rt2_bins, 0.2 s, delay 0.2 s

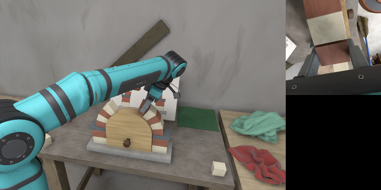R 453 -328 257, 11 45 -88, -97 24 0, 50. Base. Camera -253 -265 696, 88 -7 -48, -7 -100 2

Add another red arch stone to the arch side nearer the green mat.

0 128 128 127 129 130 128 161 128 128 128
